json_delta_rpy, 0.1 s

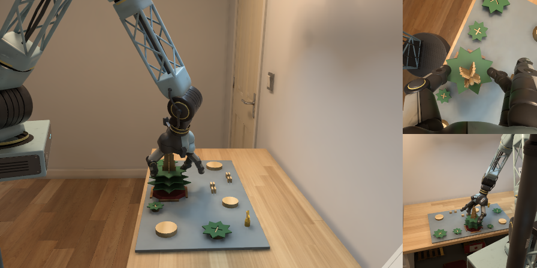R 545 -70 103, -4 44 -90, 100 8 0, 81, tips 0 -55 176, 30 108 170, 0 50 178, -30 106 170. Camera 265 -1040 529, 36 89 -29, 93 -37 3

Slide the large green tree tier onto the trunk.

{"arm": {"thumb": {"thumb_x": 0.0, "thumb_y": -2.0, "thumb_z": 0.0}, "index": {"index_x": 0.0, "index_y": -2.5, "index_z": 0.8}, "middle": {"middle_x": 0.0, "middle_y": 3.1, "middle_z": 0.0}}}
